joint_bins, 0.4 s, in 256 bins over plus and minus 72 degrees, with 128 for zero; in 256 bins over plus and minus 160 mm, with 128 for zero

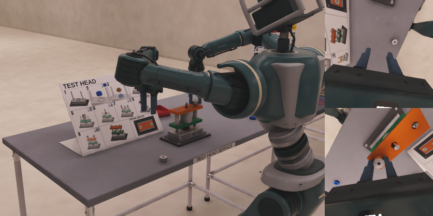R joints 112 19 -112 94 -70 75 103, 455 -49 158, 0 0 -100, 56 83 0, 29. L joints 112 55 -106 110 103 -88 -37, 426 242 186, 0 0 -100, -100 0 0, 44. Torso joints 376. Base. Camera -645 1149 628, 71 -64 -30, -67 -74 0

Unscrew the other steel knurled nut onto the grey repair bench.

121 130 137 128 122 135 38 0 128 128 128 128 128 128 128 103 128 128 128 128
